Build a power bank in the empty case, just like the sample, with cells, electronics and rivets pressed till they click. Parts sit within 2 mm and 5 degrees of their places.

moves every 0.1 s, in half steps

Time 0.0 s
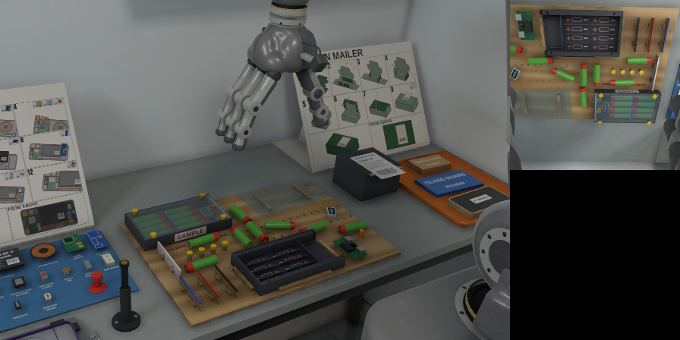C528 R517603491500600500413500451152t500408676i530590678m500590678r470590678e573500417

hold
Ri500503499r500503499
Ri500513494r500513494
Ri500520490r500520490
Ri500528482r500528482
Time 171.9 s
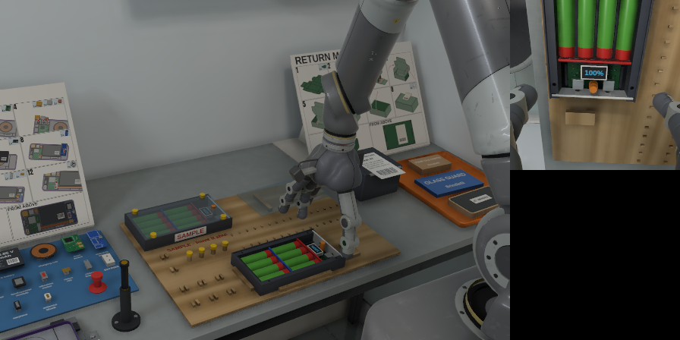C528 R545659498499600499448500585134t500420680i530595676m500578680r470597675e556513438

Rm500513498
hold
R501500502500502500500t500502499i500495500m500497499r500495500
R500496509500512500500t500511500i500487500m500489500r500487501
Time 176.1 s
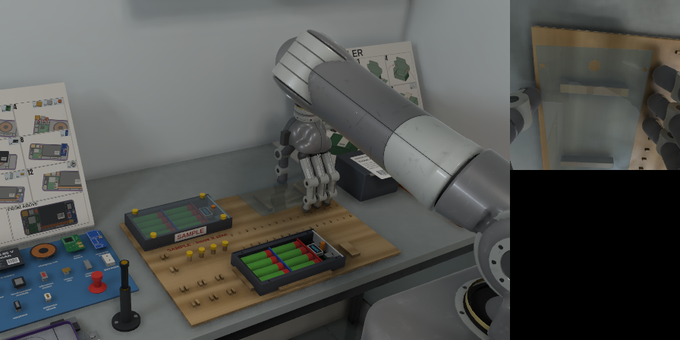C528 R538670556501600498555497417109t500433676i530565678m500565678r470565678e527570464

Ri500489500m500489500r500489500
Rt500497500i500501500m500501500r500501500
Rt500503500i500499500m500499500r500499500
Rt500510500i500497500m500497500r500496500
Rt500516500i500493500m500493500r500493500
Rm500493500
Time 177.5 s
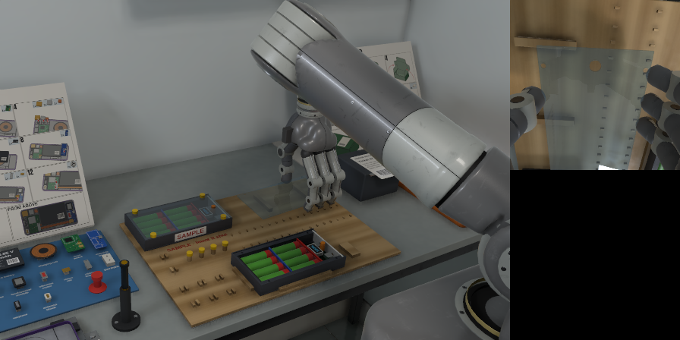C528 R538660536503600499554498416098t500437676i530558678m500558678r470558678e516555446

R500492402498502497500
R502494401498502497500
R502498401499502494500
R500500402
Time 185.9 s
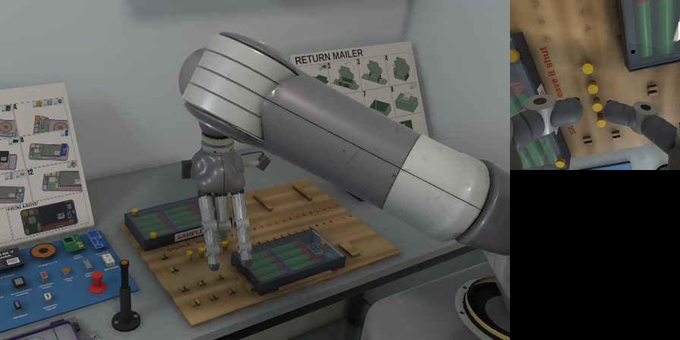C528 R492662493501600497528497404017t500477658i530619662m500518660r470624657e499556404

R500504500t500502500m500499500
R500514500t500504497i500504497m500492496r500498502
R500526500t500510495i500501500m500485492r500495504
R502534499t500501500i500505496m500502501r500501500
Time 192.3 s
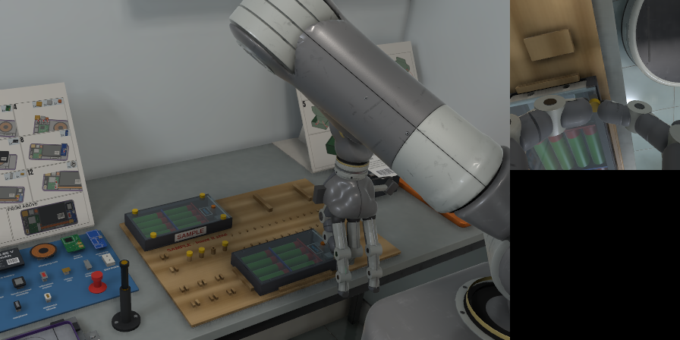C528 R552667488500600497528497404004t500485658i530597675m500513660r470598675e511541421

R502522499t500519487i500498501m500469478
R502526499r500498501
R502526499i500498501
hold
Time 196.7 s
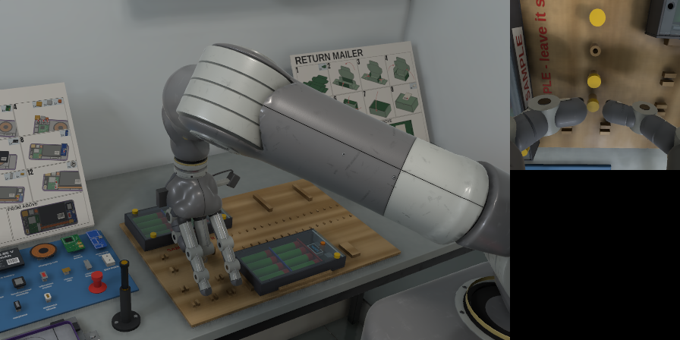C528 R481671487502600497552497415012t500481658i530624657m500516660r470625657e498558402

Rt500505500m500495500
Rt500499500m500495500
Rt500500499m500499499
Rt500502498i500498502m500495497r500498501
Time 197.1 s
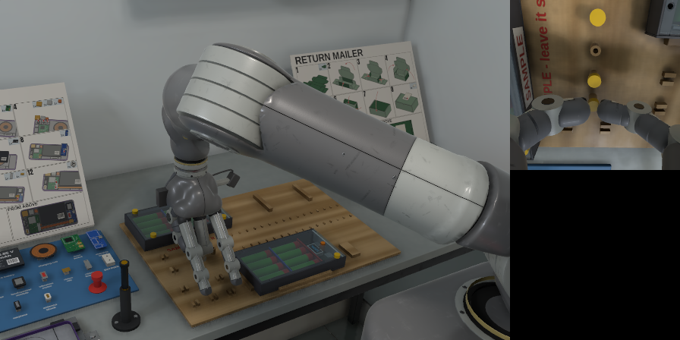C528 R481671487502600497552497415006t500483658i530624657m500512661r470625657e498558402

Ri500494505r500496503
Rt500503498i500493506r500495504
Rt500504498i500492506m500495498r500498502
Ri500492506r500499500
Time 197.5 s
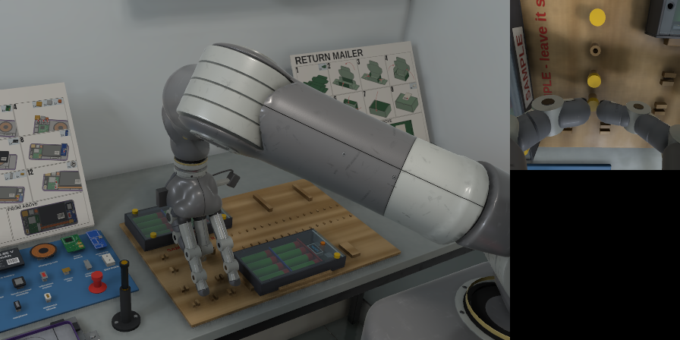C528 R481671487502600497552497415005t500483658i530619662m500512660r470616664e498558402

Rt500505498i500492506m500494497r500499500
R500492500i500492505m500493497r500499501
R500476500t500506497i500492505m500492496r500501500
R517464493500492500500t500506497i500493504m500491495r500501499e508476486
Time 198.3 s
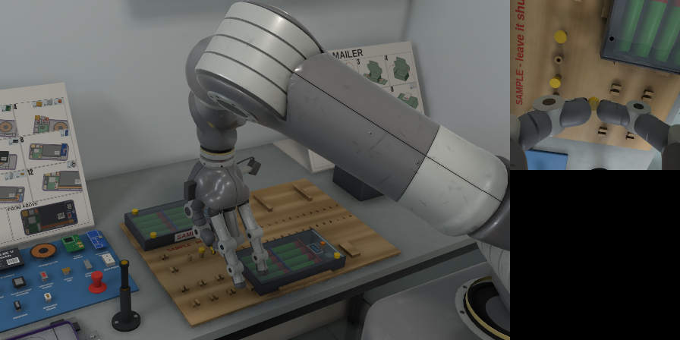C528 R495662479501600498568498427004t500484658i530600674m500512660r470610669e504544395

R595492449499462498500i500495502r500498501
R586498454499466498500
R573502462499470498500m500488493r500501499
R553506472499478498500r500497501
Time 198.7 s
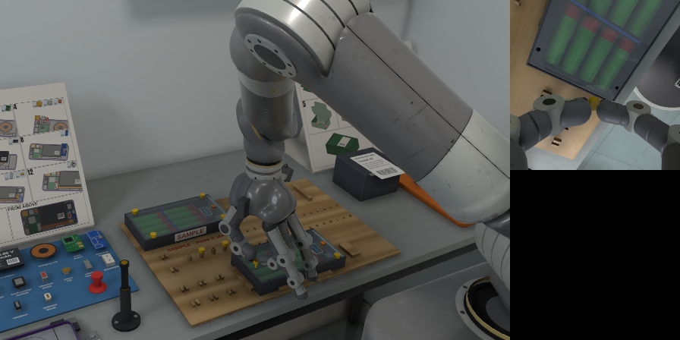C528 R512661470502600498584498445004t500484658i530595676m500512661r470607671e513531393

R532508484499488498500i500499500r500495503
R515508494
R503508498r500495503
Rr500497501
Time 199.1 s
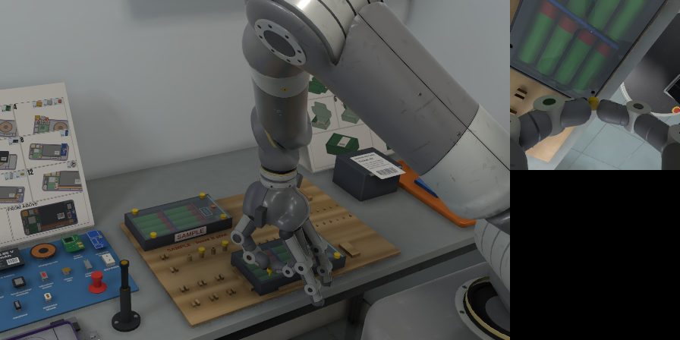C528 R518662467502600498588497452004t500484658i530594676m500512661r470603673e514529393

hold
R500500500500498500500r500499500
Rr500496501
hold
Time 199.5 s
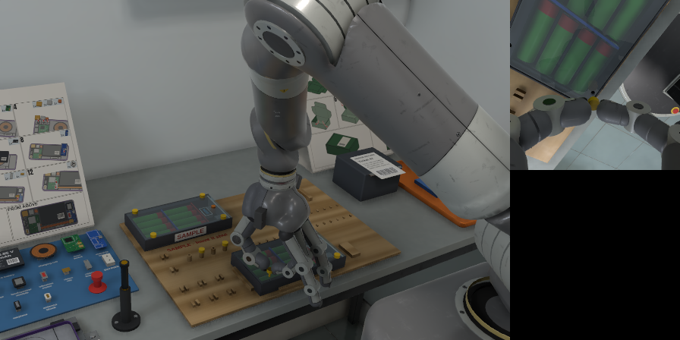C528 R518663467503600498588497453004t500484658i530594676m500512661r470599675e514529393

R500500500502502499500r500496502
R498504501504500495500
R498506501503500494500
R500506500
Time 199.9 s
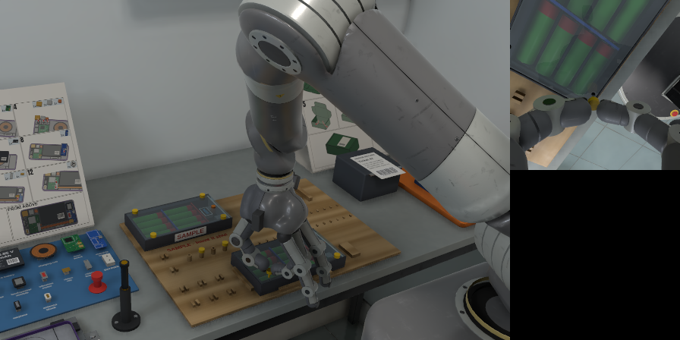C528 R518664467505600500588495452004t500484658i530594676m500512661r470595676e513531391

R500506500
R500506500
R500508500
R500508500
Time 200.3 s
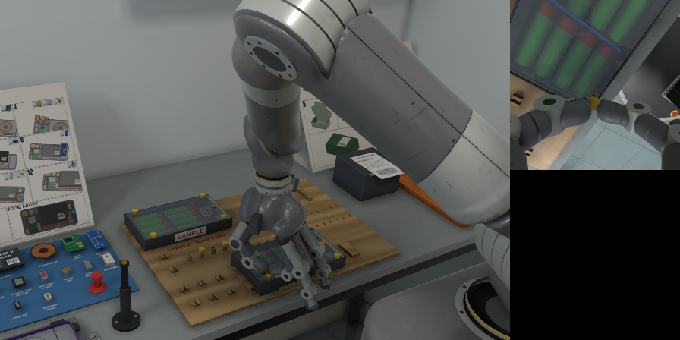C528 R518665467506600500588495452004t500484658i530594676m500512661r470595677e512532392

R502508499
R500508500
R500506500
hold
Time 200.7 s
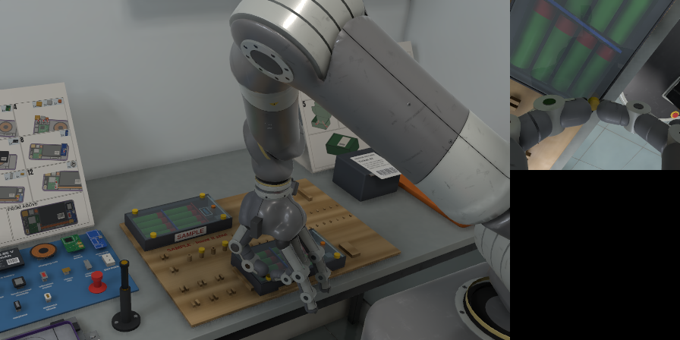C528 R518667467506600500588495452004t500484658i530594676m500512661r470595677e511533392

hold
R500506500t500510494i500502500m500485491r500502499
R500510500t500515490i500505498m500476484r500504498
R500514500t500519487i500503499m500470478r500503498
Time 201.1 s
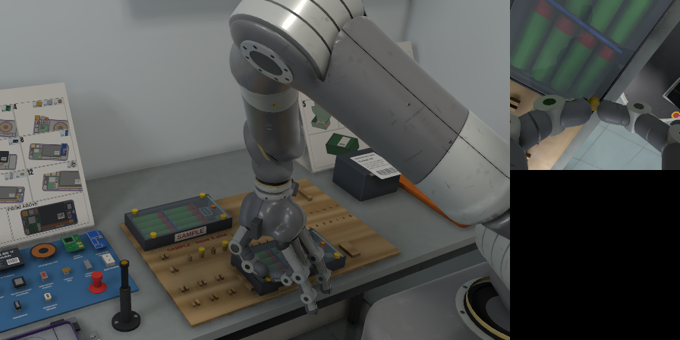C528 R518667467506600500588495452004t500485658i530597675m500512660r470597675e511533392

R500518500i500499500m500469477r500500499
R500522500t500520487r500498501
R500526500i500498501
hold
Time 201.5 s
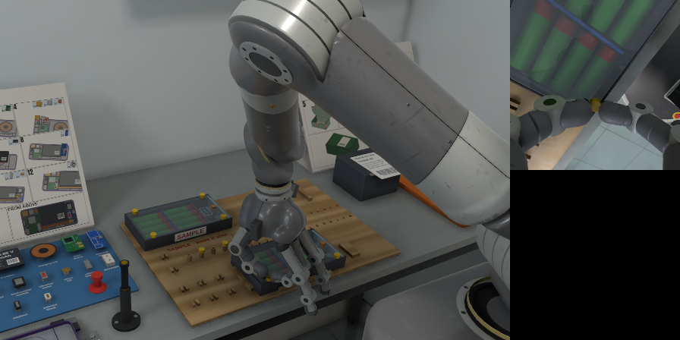C528 R518668467505600501588496452005t500485657i530596675m500513659r470596676e511534393

hold
R502512499t500515491m500474485
R502504499t500505497m500490496
R502502499t500499500m500501500
R500498500t500498500m500502500
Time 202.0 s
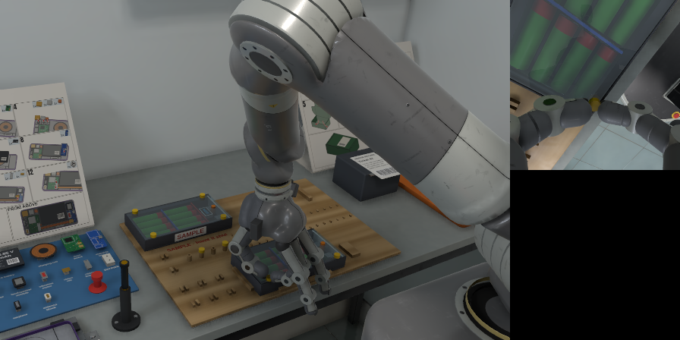C528 R518668467506600500588495452005t500485657i530595676m500513659r470595676e511534393

R498484501500496500500t500497500m500504500
R492470507500490500500t500497500i500506497r500506497
R472468523498472501500t500497500i500516491r500517491
R446474539498450501500i500520488m500502500r500519489
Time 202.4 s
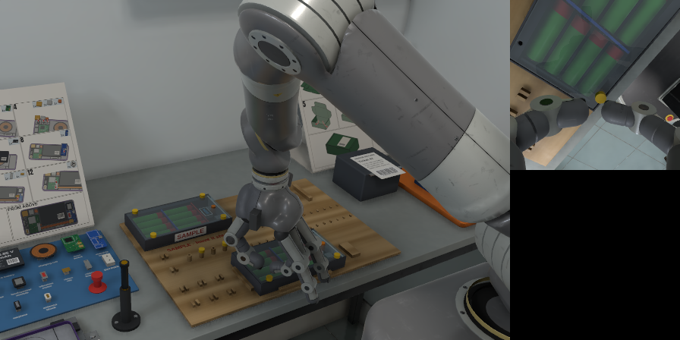C528 R517663468505600500591495458010t500482657i530598675m500516660r470598675e513531393

R433482551498438501500i500519487r500517489
R426488553498432501500t500499501i500515490r500513490
R426494553499432503500r500510492
R429498553499432503500i500506496r500507494
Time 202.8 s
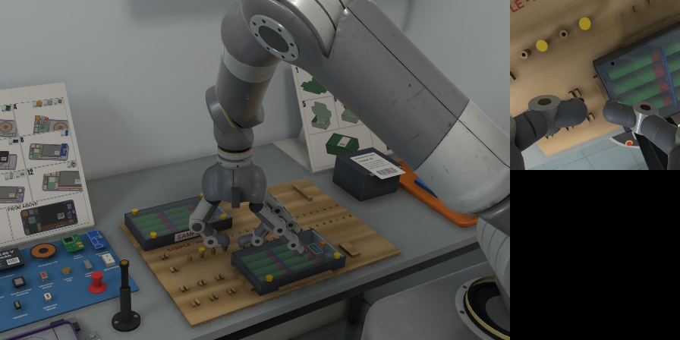C528 R499660481504600502599495513014t500480658i530622659m500517660r470620661e514531403

R435502548498440501500
R445506540498450501500i500501499r500502498
R465508527499466503500
R481508515499482503500i500502498
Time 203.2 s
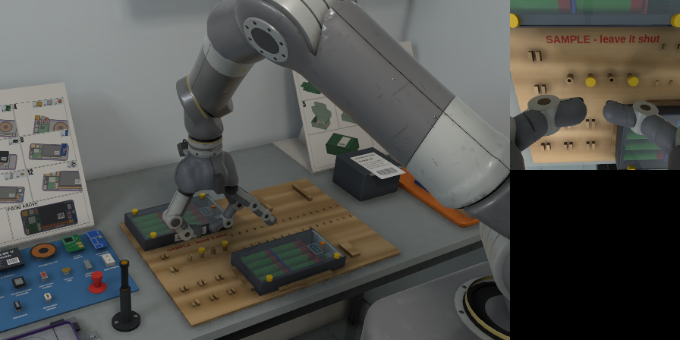C528 R488660489504600501588496548014t500480658i530623659m500517660r470624657e512535412

R493506504501492502500i500503497
R498506501
hold
hold
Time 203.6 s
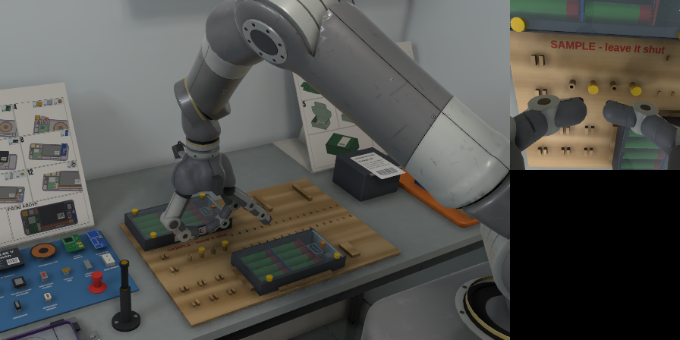C528 R486662491503600502585496553014t500480658i530622659m500518660r470624657e512536413

Ri500504496
hold
R500502500
R500512500
R500526500
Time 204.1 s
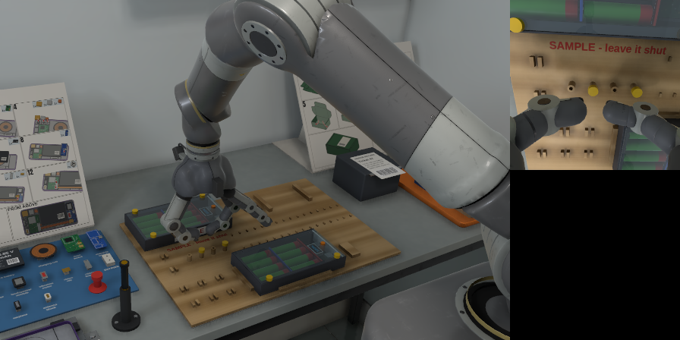C528 R486664491503600502585496552014t500480658i530622659m500518660r470624657e512536414

R500534500
R502536499
R503528501
R501516502
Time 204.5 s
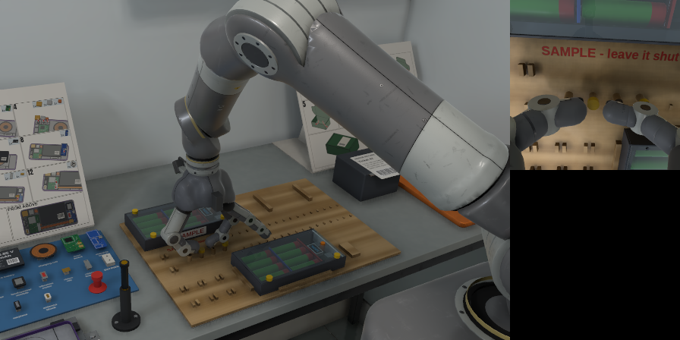C528 R487671491503600502585496552014t500480658i530622659m500518660r470624657e510540416

R500508500
hold
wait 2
Rt500505500i500502498m500496501
hold
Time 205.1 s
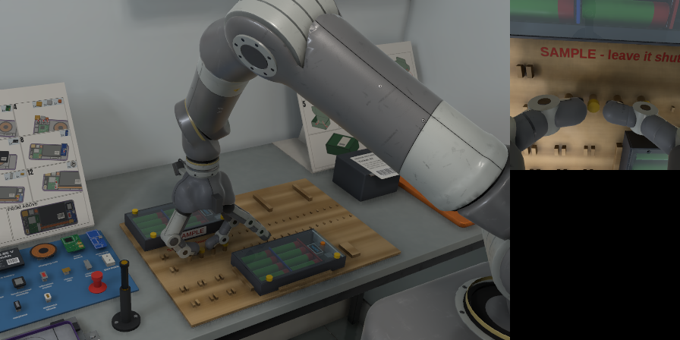C528 R486671491503600502585496552013t500481658i530622659m500517660r470624657e509541416

Rt500505500m500495501
Rt500504500i500503497m500495500
Rt500499499m500499499
Rt500501498i500503498m500495497r500498502
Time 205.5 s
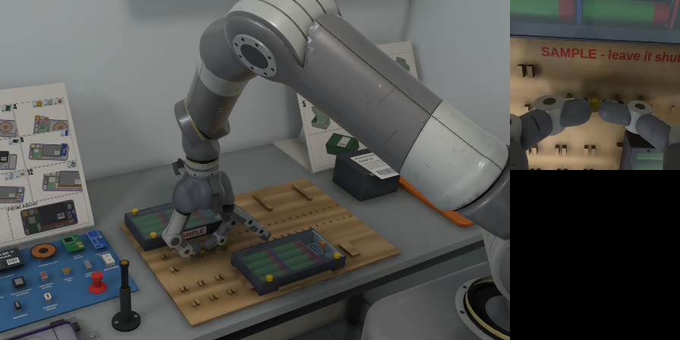C528 R486671491503600502585496552006t500484659i530621661m500513661r470624657e509541416

Rt500502498i500500499r500494505
Ri500499501r500493506
Ri500495504m500496498r500492506
Rt500504498i500492506m500495498r500492506
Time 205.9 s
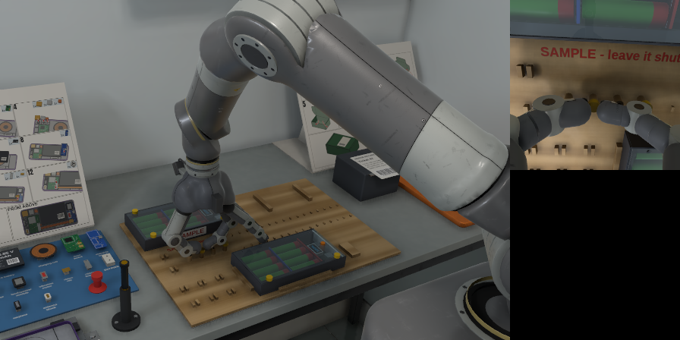C528 R486671491503600502585496552004t500484658i530621660m500512660r470619662e509541416

Ri500494505m500494497r500492506
R500492500t500505498i500493505m500493497r500492505
R500478500i500494504r500493505
R503452501t500506497i500496502m500492496r500494504e511480482
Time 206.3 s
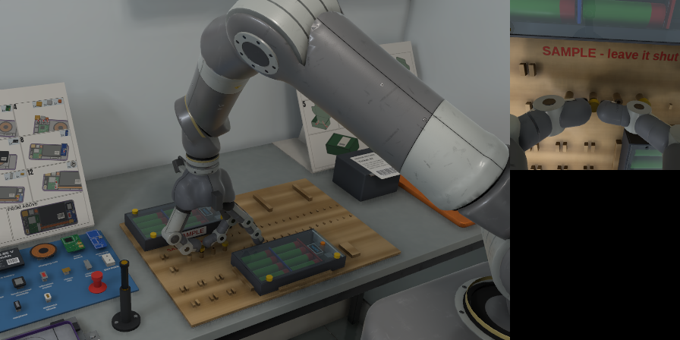C528 R486670491503600502585497552004t500484658i530613667m500512660r470609669e510539415

R505426502i500495503m500490495r500493504
R525420509t500507496i500493504r500495503
R565434521i500492505m500489494r500495502
R594458532t500508496i500492504r500495502
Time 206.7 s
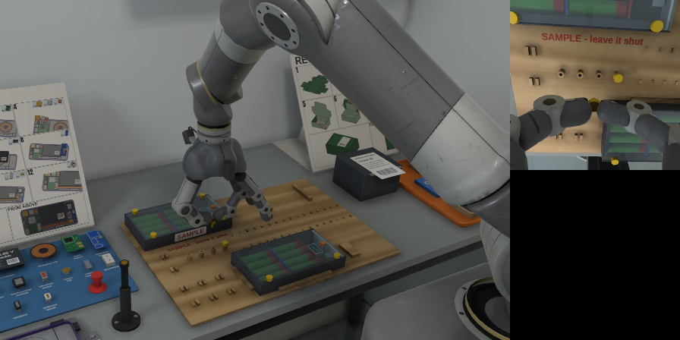C528 R491655492503600502585497552004t500485658i530605671m500512660r470602673e517530413

R606478537i500494503r500495502
R607494536i500495502r500495502
R607506536i500495502
R607516536
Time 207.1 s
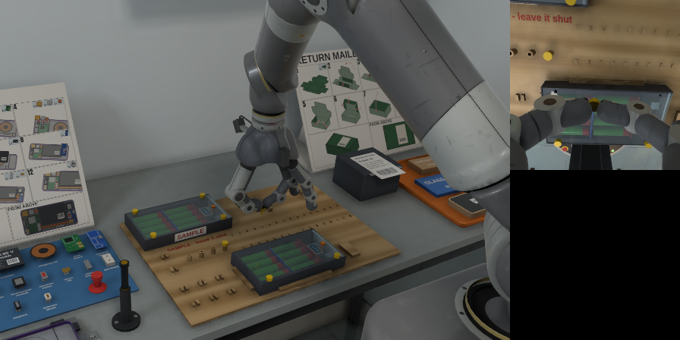C528 R517651501502600502585497553004t500485658i530597675m500512660r470596675e526524420

R605524535
R590534530
R567540522
R542536513
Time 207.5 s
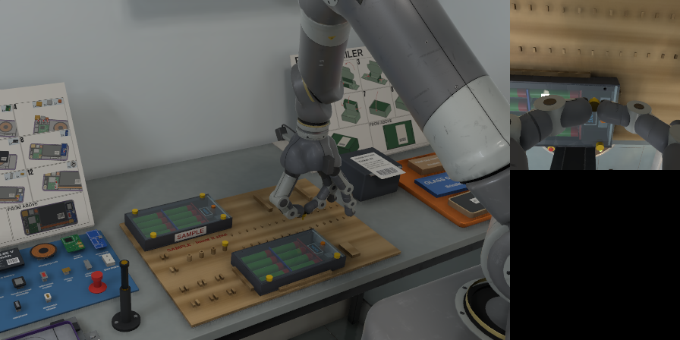C528 R537658508503600502585497553004t500485658i530595676m500512660r470595676e531525431

R519528505
R505518502
R500510500
hold
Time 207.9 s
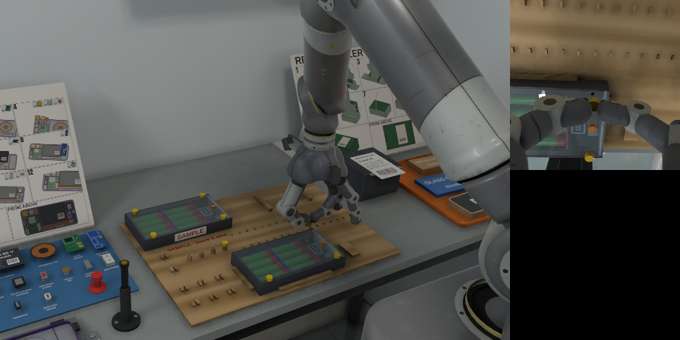C528 R539663508503600502585497552004t500485658i530595676m500512660r470595676e530527435

hold
hold
R500502500499500503500
R500504500496500509500
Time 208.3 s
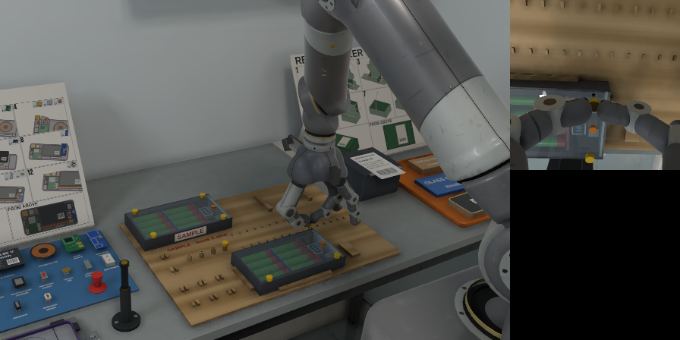C528 R539663508501600501585498553004t500485658i530595676m500512660r470595676e531527435

R500506500496500509500
R501506502
R500506500e495506503
R500506500e492506502
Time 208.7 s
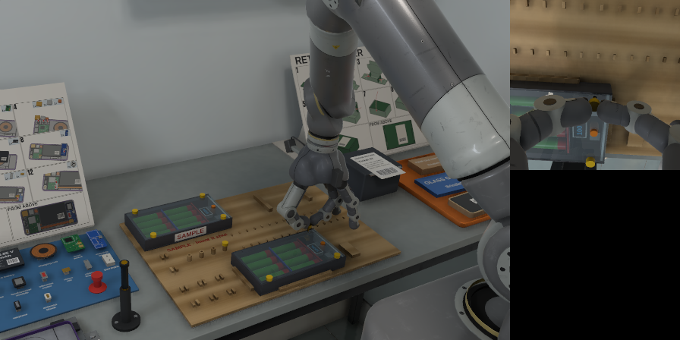C528 R539665508498600500585502553004t500485658i530595676m500512660r470595676e533527437

R500508500
R500508500
R500508500
R500508500
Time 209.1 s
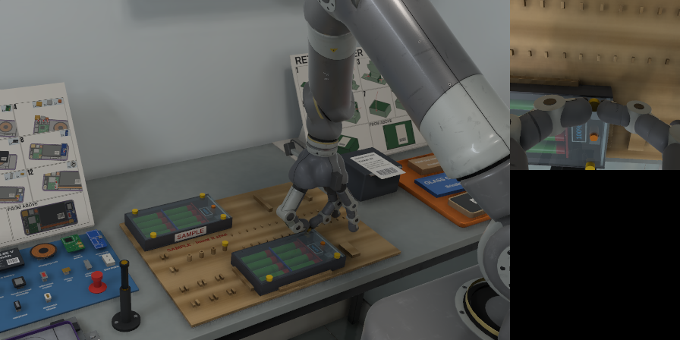C528 R539666508498600500585502553004t500485658i530595676m500512660r470595676e532528438

hold
R500502500
hold
hold
R500506500t500513492i500503499m500482490r500503499
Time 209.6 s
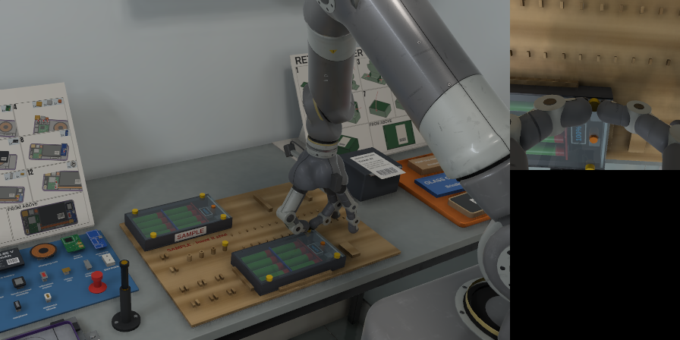C528 R539667508498600500585502553004t500485658i530595676m500512660r470595676e532528439

R500510500t500519486m500473481
R500514500t500520486i500501500m500471480r500501500
R500518500i500498501m500470479r500498501
R500524500m500469478
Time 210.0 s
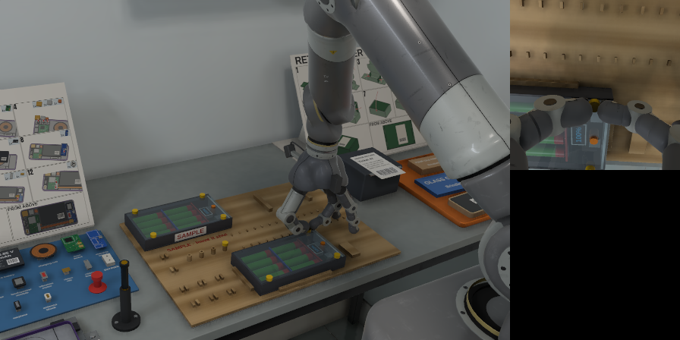C528 R539667508498600500585502552004t500485658i530597676m500513660r470597675e532529439

R500528500i500498501r500498501
R500528500
hold
hold
R500514500t500511494m500483491
